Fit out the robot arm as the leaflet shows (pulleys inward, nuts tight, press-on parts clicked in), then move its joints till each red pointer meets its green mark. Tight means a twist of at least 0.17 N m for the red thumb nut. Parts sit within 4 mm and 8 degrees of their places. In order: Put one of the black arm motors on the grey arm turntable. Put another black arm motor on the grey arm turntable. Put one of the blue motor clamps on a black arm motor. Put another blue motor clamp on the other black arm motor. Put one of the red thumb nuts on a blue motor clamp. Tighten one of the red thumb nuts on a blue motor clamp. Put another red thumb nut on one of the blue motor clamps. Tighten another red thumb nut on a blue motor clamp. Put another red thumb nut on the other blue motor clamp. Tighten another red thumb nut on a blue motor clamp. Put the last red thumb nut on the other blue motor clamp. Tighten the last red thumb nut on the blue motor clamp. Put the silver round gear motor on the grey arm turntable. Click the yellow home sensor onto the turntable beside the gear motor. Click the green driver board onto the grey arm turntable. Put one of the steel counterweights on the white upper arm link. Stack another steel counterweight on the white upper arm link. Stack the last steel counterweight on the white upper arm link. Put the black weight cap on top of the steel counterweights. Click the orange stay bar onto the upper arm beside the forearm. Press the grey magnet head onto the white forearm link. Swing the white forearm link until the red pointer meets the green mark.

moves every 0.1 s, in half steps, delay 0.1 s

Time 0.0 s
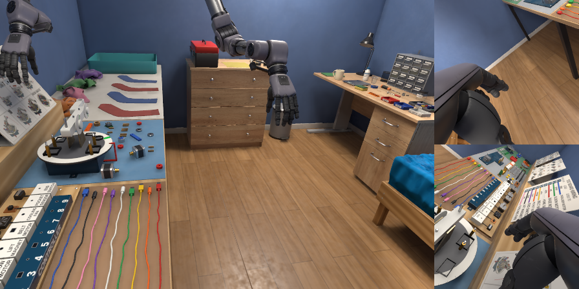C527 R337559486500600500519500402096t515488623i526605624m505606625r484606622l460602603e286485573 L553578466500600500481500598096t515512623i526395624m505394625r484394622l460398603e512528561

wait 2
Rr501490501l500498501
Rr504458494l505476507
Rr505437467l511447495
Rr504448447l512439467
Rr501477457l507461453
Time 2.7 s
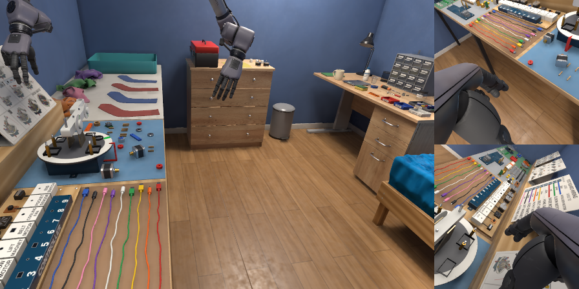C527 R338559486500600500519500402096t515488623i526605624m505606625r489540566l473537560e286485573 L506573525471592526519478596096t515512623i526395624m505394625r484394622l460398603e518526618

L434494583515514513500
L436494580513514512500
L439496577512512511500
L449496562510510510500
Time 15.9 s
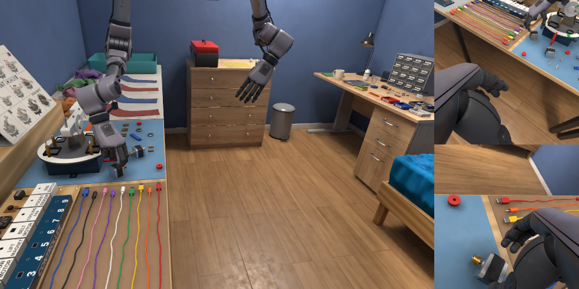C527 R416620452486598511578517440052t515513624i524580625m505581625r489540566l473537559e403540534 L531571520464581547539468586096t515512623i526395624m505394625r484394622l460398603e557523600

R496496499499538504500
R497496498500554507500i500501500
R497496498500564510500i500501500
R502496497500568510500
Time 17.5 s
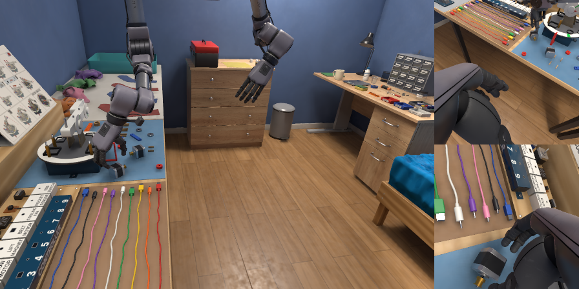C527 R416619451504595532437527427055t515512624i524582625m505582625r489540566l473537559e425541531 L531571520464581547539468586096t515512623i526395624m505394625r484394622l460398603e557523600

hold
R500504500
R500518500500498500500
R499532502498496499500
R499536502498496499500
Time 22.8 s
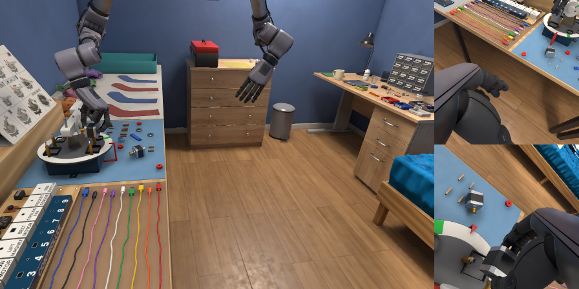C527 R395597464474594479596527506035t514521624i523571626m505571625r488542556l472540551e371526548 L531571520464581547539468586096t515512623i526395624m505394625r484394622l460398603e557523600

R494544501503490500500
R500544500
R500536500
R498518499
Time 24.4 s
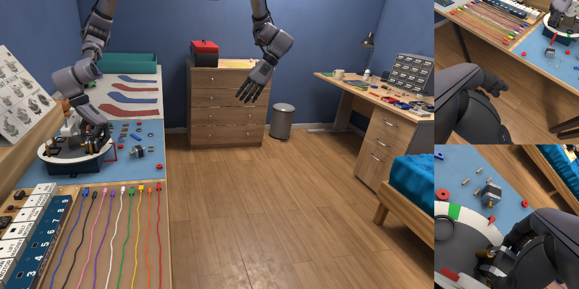C527 R393610464477595479596526514035t515521624i523571626m505571625r488542556l472540551e377531543 L531571520464581547539468586096t515512623i526395624m505394625r484394622l460398603e557523600

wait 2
R500504500t501515497i499493498m500493498
Rt501500500i500499500m500499500
Rt500499500i500501500m500501500
hold
Rt499500500i500501500m500501500
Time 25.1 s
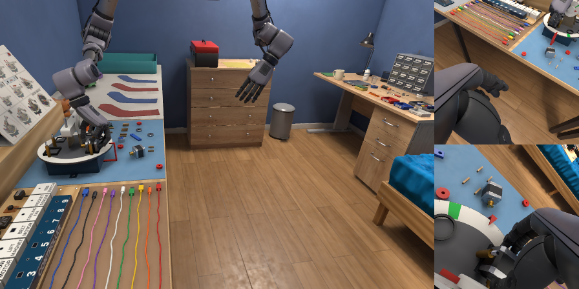C527 R393611464477595479595526514038t515519624i523571626m505571625r488542556l472540551e378531543 L531571520464581547539468586096t515512623i526395624m505394625r484394622l460398603e557523600

Ri500501500m500501500
Rt500496500i501506500m500505500
Rm500506500r500498505l500499504
Ri500504500m500504500r500499505l501498505
Rr500499505l501498506
R499492502r500499506l500499505
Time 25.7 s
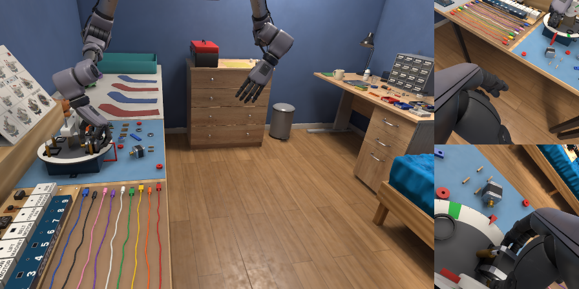C527 R393611464477595479595526514047t515516624i523578626m505578625r488541559l473539554e378531543 L531571520464581547539468586096t515512623i526395624m505394625r484394622l460398603e557523600

R499474502t501499500
R498464499t501501500l500500502
R500462497i500499500r500500502
R500474500t500502500r500500501
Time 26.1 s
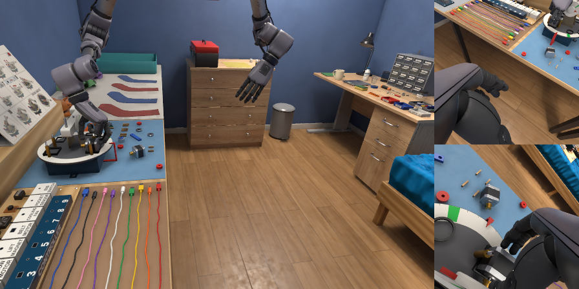C527 R393607464477595479595526514048t515515624i523578626m505578625r489540565l473538559e375529544 L531571520464581547539468586096t515512623i526395624m505394625r484394622l460398603e557523600

R499488502
hold
R501500498
hold
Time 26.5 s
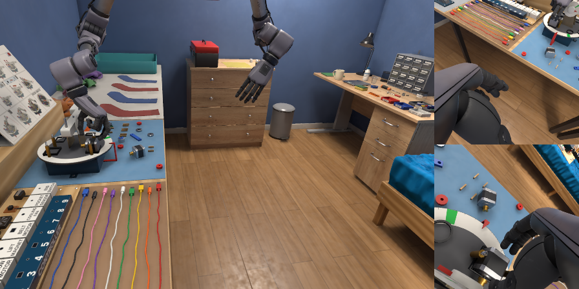C527 R393603464477595479595526514046t515516624i523577626m505578625r489540566l473537559e373528544 L531571520464581547539468586096t515512623i526395624m505394625r484394622l460398603e557523600

R511502506503496500500t500496500i500504500m500503500
R529504519507488500500i500505500m500504500
R552508534511480498500t500496500
R570512547515476496500
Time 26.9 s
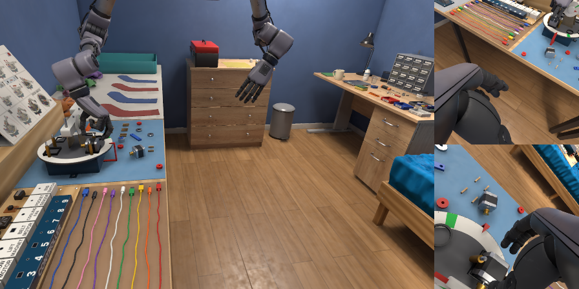C527 R396604466478596480595526519051t515514624i523580626m505580626r489540566l473537559e376530544 L531571520464581547539468586096t515512623i526395624m505394625r484394622l460398603e557523600

R579518554516472495500
R583528559516468492500
R574538558516468492500
R563546552516468492500
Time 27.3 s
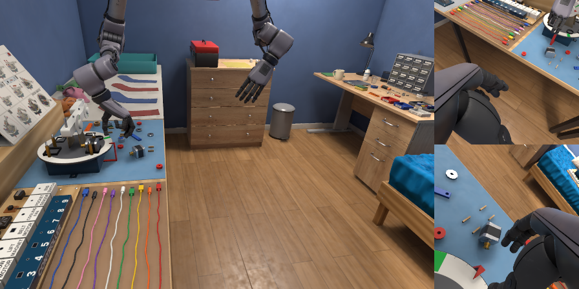C527 R413608478486598487589518541055t515512624i524582626m505582625r489540566l473537559e394537548 L531571520464581547539468586096t515512623i526395624m505394625r484394622l460398603e557523600

R553544542514472491500
R540534530510480493500
R520520517505488496500
R508508506
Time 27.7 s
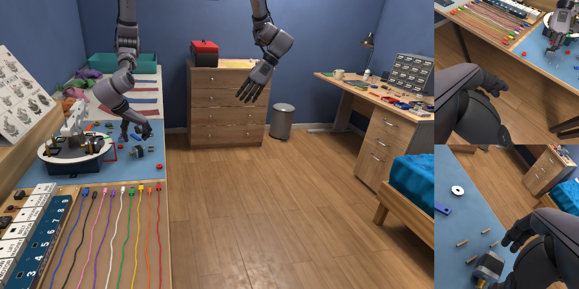C527 R424616487493600494580509559055t515512624i524582626m505582625r489540566l473537559e409540547 L532571520464581547539468586096t515512623i526395624m505394625r484394622l460398603e557523600

hold
hold
R500516500503502500500
R500532500
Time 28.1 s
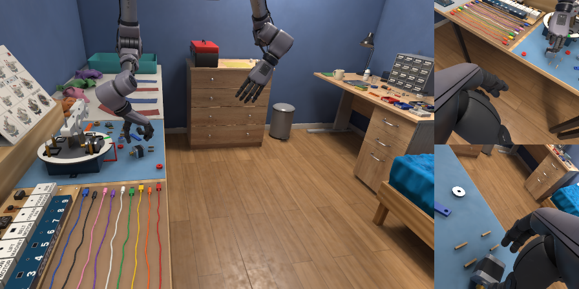C527 R426618489494600495578507562055t515512624i524582626m505582625r489540566l473537559e410540547 L531571520464581547539468586096t515512623i526395624m505394625r484394622l460398603e557523600

R500534500
R499532502
R500526500
R500518500
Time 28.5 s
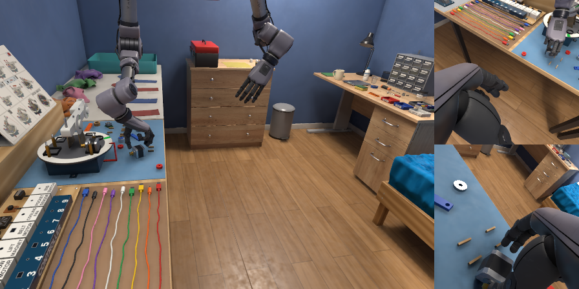C527 R426625489495600497579506562055t515512624i524582626m505582625r489540566l473537559e411541543 L531571520464581547539468586096t515512623i526395624m505394625r484394622l460398603e557523600

R500508500
R500502500
hold
Rt500505500i500497500m500496500
Rt500506500i500495500m500495500
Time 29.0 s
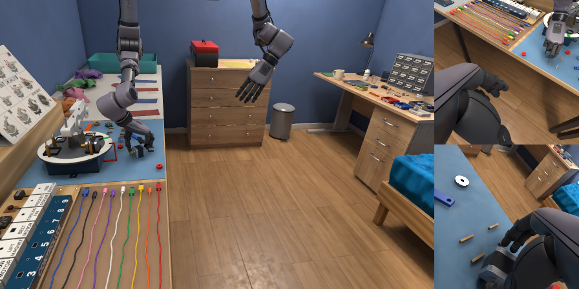C527 R426628489494600497579506562055t515512624i524582626m505582625r489540566l473537559e411541542 L531571520464581547539468586096t515512623i526395624m505394625r484394622l460398603e557523600

Rm500495500
Rt500504500i500495500m500495500
Rt500504500i499494500m500495500
Ri499494500m500495500
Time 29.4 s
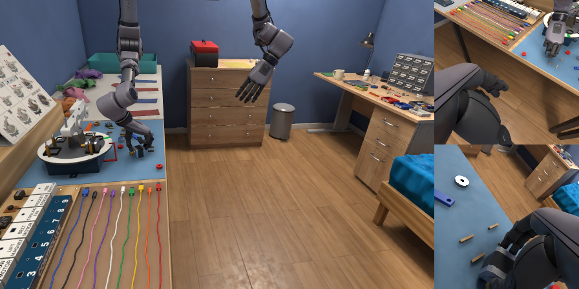C527 R426628489494600497579506562043t515518624i523577626m505576625r489540566l473537559e411541542 L531571520464581547539468586096t515512623i526395624m505394625r484394622l460398603e557523600

Rt500503500i499494500m500495500
Rt500499500i499494500m500495500
Rt500501500i500498500m500499500
Rt501512498i500494498m500495498r500500499l500500499
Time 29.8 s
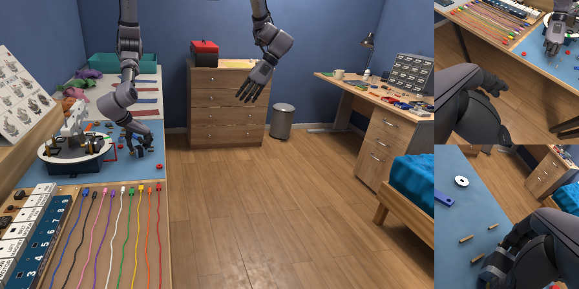C527 R426628489495600497579506562036t515519624i523570626m505571626r489540566l473537559e411541542 L531571520464581547539468586096t515512623i526395624m505394625r484394622l460398603e557523600

Rt502524494i499490497m500491496r500500497l500500497
Rt502530491i499486496m500487495
Rr500500497
Rt502528492i499484496m500486495r500500497l500500498
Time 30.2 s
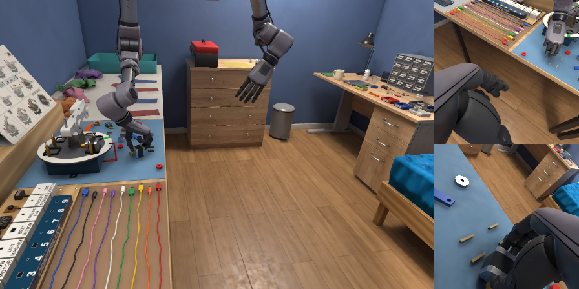C527 R426628489494600497579507562033t515522624i522570625m505570625r489540563l473537557e411541542 L531571520464581547539468586096t515512623i526395624m505394625r484394622l460398603e557523600

Rl500500498
Rr500500497l500500498
Rr500501497l500501498
R500488500
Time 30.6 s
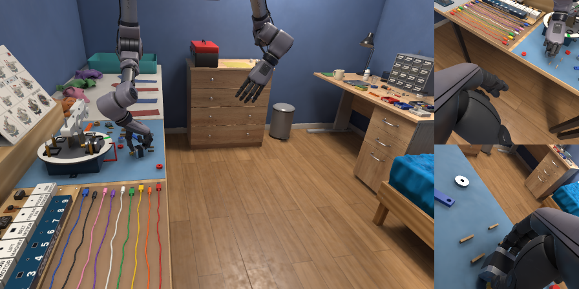C527 R426628489494600497579507561032t515522624i522569626m505570625r489540560l473537555e411541542 L531571520464581547539468586096t515512623i526395624m505394625r484394622l460398603e557523600

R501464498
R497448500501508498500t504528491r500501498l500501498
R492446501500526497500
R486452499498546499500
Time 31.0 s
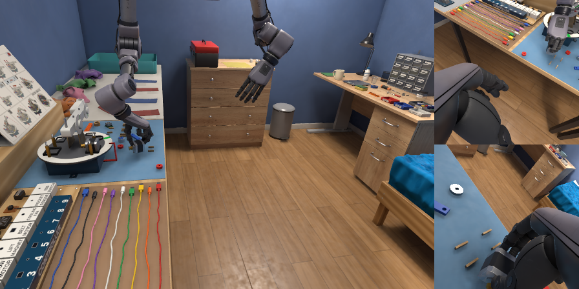C527 R426621489495600497580506559032t514522624i522569626m505569625r488541558l473539553e409540546 L532571520464581547539468586096t515512623i526395624m505394625r484394622l460398603e557523600

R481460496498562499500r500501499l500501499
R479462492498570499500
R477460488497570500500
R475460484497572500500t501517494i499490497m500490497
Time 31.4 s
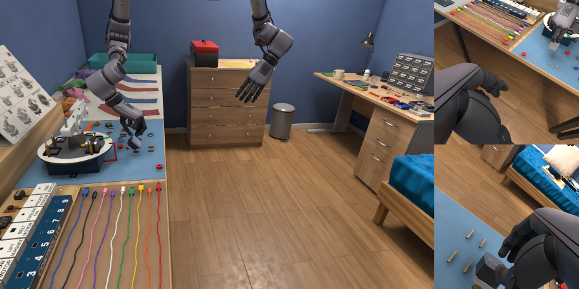C527 R422610487494600498599506514000t517543618i521557622m505559621r488543556l472540551e396536556 L531571520464581547539468586096t515512623i526395624m505394625r484394622l460398603e557523600

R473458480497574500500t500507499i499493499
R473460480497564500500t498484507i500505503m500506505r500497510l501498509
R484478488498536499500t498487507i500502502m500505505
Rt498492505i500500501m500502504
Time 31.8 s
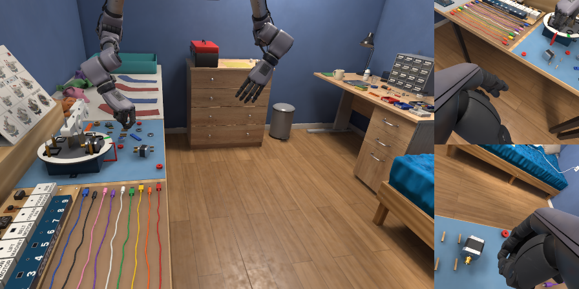C527 R416602484493600501594506466001t516541621i521557624m505557623r489540561l473538555e384528564 L531571520464581547539468586096t515512623i526395624m505394625r484394622l460398603e557523600

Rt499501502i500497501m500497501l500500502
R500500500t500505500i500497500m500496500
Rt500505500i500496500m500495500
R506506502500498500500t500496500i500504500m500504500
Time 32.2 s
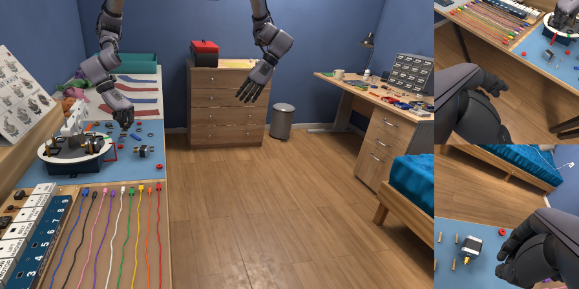C527 R416602483494600501593506465002t515538624i521556625m505555625r489540566l473538560e383528565 L531571520464581547539468586096t515512623i526395624m505394625r484394622l460398603e557523600

R515520506502492504500t500491500i501509500m500509500
R529534511504486505500t500487500i501512500m500513500
R544546515504480508500t500488500i501512500m500512500
R547552517503476510500t500488500i501511500m500511500
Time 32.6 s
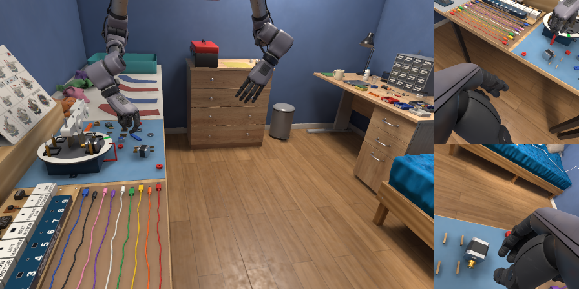C527 R419606485492600501595508470016t515531624i522563625m505563625r489540566l473538560e390531565 L531571520464581547539468586096t515512623i526395624m505394625r484394622l460398603e557523600

R547550517503476510500t500488500i501511500m500511500
R540544517504478508500t500488500i501511500m500511500
R530532513502486507500t500491500i501509500m500509500
R517520508500492503500m500505500
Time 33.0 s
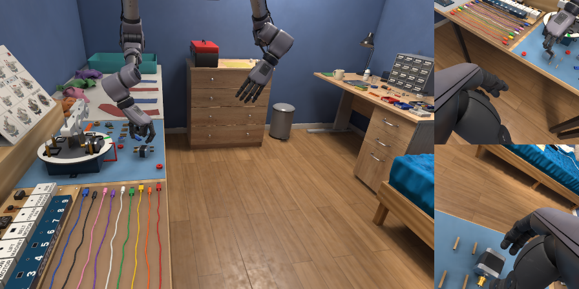C527 R430617489484599502598516489048t515515624i523578625m505579625r489540566l473538560e409536562 L532571520464581547539468586096t515512623i526395624m505394625r484394622l460398603e557523600

R508508503i500502500
hold
hold
hold
R501516498500500503500
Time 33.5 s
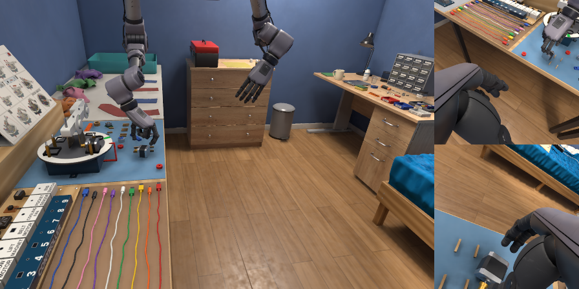C527 R431619490484599502598516491055t515512624i524582625m505582625r489540566l473538560e413537562 L531571520464581547539468586096t515512623i526395624m505394625r484394622l460398603e557523600

R500532497
R502536497
R498532499
R500526500
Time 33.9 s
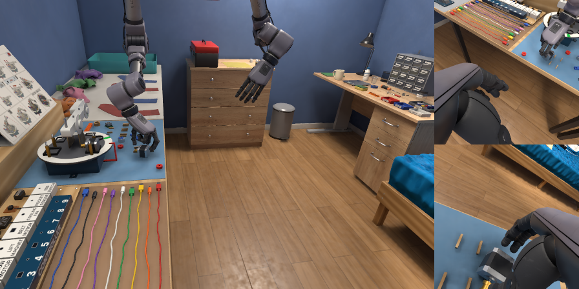C527 R431625489482598502598518491055t515512624i524582625m505582625r489540566l473538560e414538559 L531571520464581547539468586096t515512623i526395624m505394625r484394622l460398603e557523600

R500520500
hold
hold
R500500500t500502500i500498500m500498500
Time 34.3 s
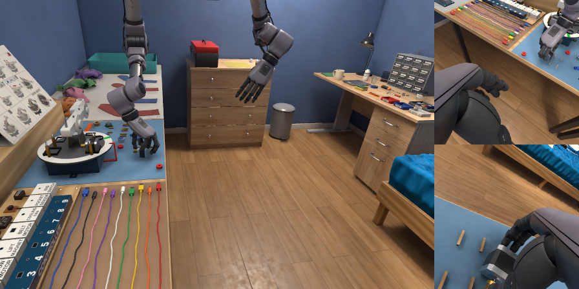C527 R431629489482598502598518491055t515512624i524582625m505582625r489540566l473538560e414538557 L531571520464581547539468586096t515512623i526395624m505394625r484394622l460398603e557523600

Rt500506500i500495500m500495500
hold
Rt500501500i500495500m500495500
Rt500499500i500495500m500495500
Rt500499500i500495500m500495500
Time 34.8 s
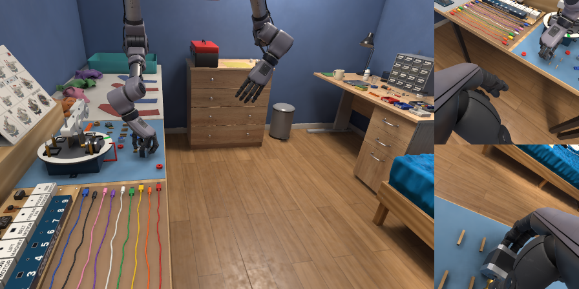C527 R431629489482598502598518491048t515514624i523577625m505577625r489540566l473538560e414538557 L531571520464581547539468586096t515512623i526395624m505394625r484394622l460398603e557523600

Ri500495500m500495500
Ri500496500m500495500
Ri500498500m500501500
Rt501512499i500496499m500496499r500501499l500500499
Rt502523496i499491498m500491497r500500497l500500497
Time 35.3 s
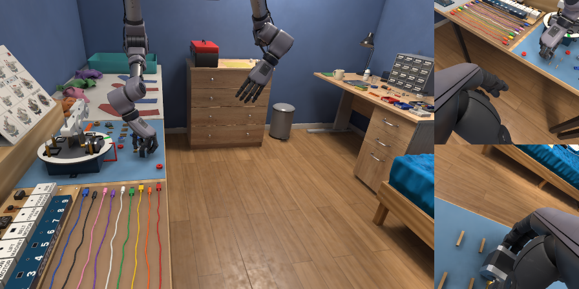C527 R432629489482598502598518491044t515513625i523571625m505571626r489540566l473538560e414538557 L532571520464581547539468586096t515512623i526395624m505394625r484394622l460398603e557523600

Rt502531493i499486496m500486495
Ri499487497r500500497
Rt502528492i499485496m500486495r500500497l500500498
Rl500500498
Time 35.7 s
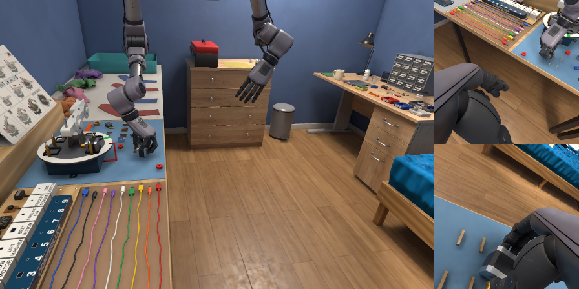C527 R431629489482598502598518491035t515519624i522569625m505569624r489540562l473538557e414538557 L531571520464581547539468586096t515512623i526395624m505394625r484394622l460398603e557523600

Rr500500497l500500498
Rm500487496l500500498
R500498500r500501497l500501498
R500478500
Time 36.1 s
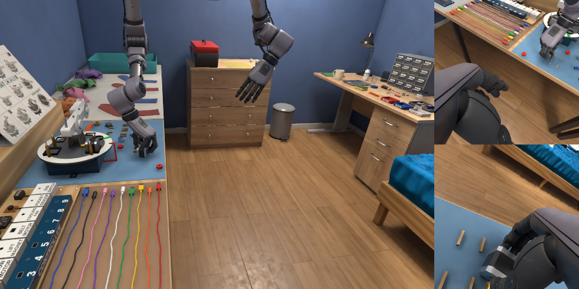C527 R431629489482598502598518491034t515519624i522568625m505568625r489540559l473538554e414538557 L531571520464581547539468586096t515512623i526395624m505394625r484394622l460398603e557523600

R500454500500502500500r500501498l500501498
R499434492500512500500
R497424480498524499500
R487412468497544500500m500486495r500501499l500501499
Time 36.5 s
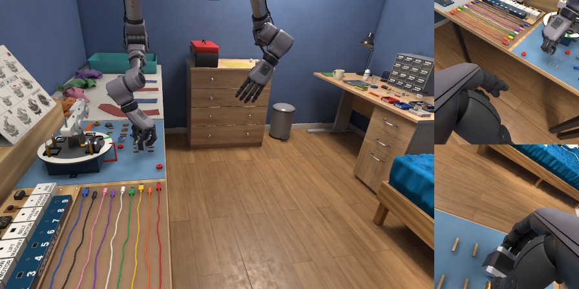C527 R431618488483598503597518485034t515520624i522569625m505569625r488541557l473539552e414537561 L531571521464581547539468586096t515512623i526395624m505394625r484394622l460398603e557523600

R475406459499560502500
R465404457499566502500
R458410459499568502500
R449416465499570502500
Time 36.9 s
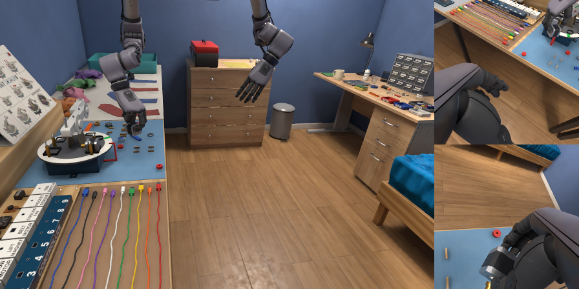C527 R425598480484598509581518444034t515520624i522569625m505569625r488542556l472540551e409535566 L531571520464581547539468586096t515512623i526395624m505394625r484394622l460398603e557523600

R439424468499570502500
R433434473499570502500
R429444478499568502500
R424456481499568502500
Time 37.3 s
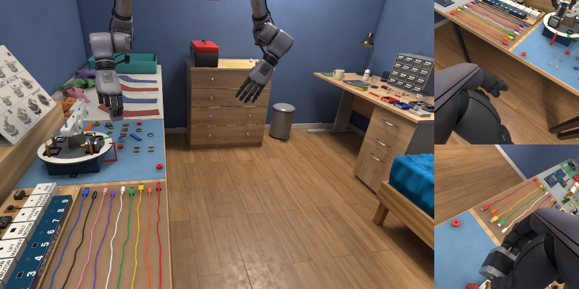C527 R414583474489598515546518413034t515520624i522569625m505569625r488542556l472540551e396532567 L531571520464581547539468586096t515512623i526395624m505394625r484394622l460398603e557523600

R421464482499568502500
R419472485499568502500t504527493r500501500
R418482486499566502500
R414492486500566500500
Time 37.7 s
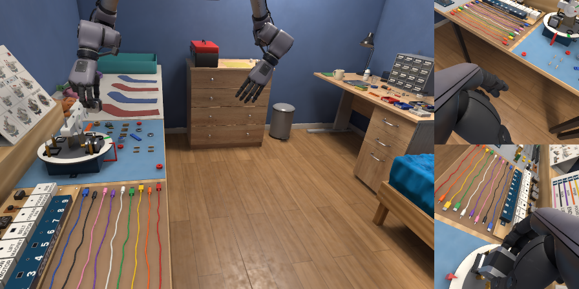C527 R395575470499598518491518402034t515520624i522569625m505568625r488543556l472540551e376524564 L531571520464581547539468586096t515512623i526395624m505394625r484394622l460398603e557523600

R409498485500568500500
R408506484499568502500
R407514481499570502500
R411526476500570500500
